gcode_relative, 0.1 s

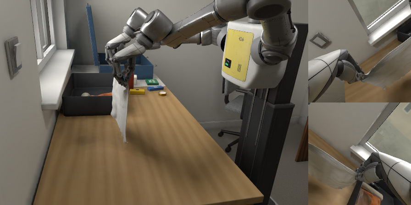R 686 -45 289, 0 -1 -100, 100 6 0, 0, tips 18 50 134, 30 57 137, 7 52 135, -11 46 60. L 681 200 288, 0 0 -100, -100 1 0, 0, tips 17 -44 135, 21 -54 136, 7 -48 134, -11 -46 60. Base. Camera 791 1065 551, -24 -90 -36, -97 23 5

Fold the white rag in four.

T1 G91 G1 X-1.9 Y-0.8 Z-7.2
T2 G91 G1 X-2.1 Y0.8 Z-7.2 A-0.3 B0.3 C0.0 S0.0
